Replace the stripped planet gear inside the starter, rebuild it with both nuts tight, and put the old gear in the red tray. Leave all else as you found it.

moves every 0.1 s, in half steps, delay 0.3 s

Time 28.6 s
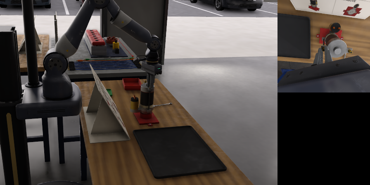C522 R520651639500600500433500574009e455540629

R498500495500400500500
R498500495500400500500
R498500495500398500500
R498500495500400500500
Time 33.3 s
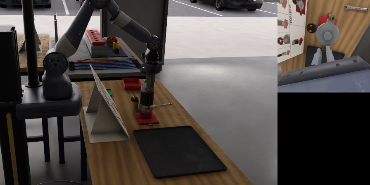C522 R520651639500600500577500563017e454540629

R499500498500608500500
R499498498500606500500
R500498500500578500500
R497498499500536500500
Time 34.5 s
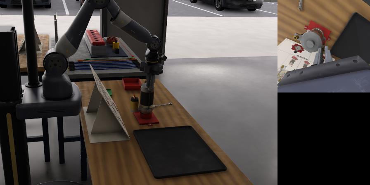C522 R520652639500600500584500445010e455541628

R499498498500428500500
R499498498500402500500
R497498499502396499500
R497498499502394499500
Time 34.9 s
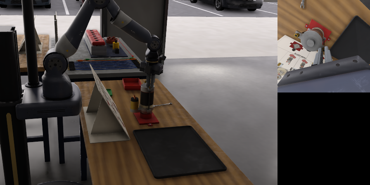C522 R520652639500600500591500460009e455541628

R497498499500394500500
R497498499500394500500
R497498499500394500500
R497498499500394500500
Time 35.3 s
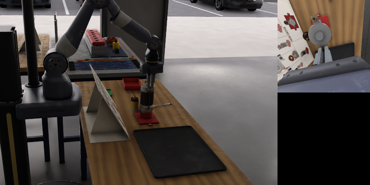C522 R520651639500600500593500537009e455540628

R497498499501392502500
R497498499501394502500
R497498497502396499500
R497498497502392499500
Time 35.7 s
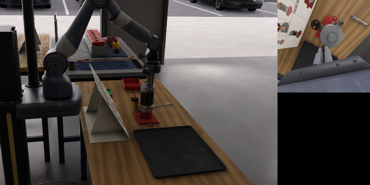C522 R520651639500600500538500593009e454540629

R497498497500394500500
R497498497500392500500
R497498497500392500500
R497498497500394500500
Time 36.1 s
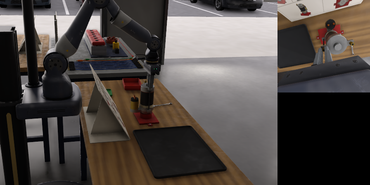C522 R520651639500600500460500592009e454540628

R497498497500394500500
R498498496500394500500
R498498496500394500500
R498498496500394500500
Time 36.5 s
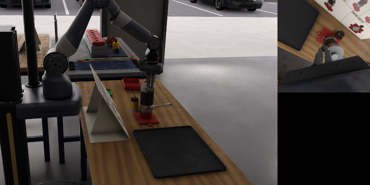C522 R520651639500600500406500534009e454540629

R498498496500394500500
R498498496500394500500
R498498496502392499500
R498498496502392499500
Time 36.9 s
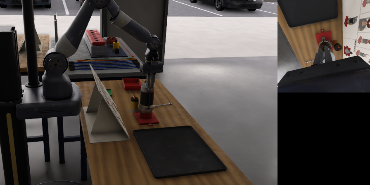C522 R520651639500600500410500456009e454540629

R498498496500396500500
R499498498500422500500
R499498498500464500510
R499498498500492500508
